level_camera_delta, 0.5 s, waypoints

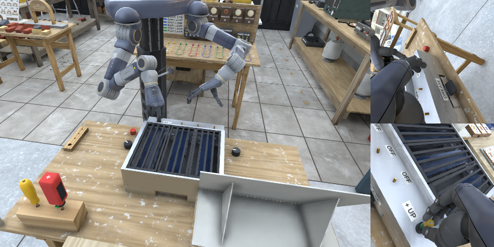R -97 621 870, -1 100 7, 36 7 -93, 5, tips 15 35 125, 24 55 126, 6 56 125, -10 43 56, -22 41 51. L 117 602 939, -5 94 -34, 99 0 -15, 96, tips 15 31 112, 21 -124 112, 4 -125 114, -12 -125 109, -29 -120 89. Base. Camera 761, 2 61 79, 100 -4 0

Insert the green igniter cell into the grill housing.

R500514500500500500495t502511497i498492497m500496498r500499500l500500500 L500500500t499500500m500500500r500499500l500500500 B500500500
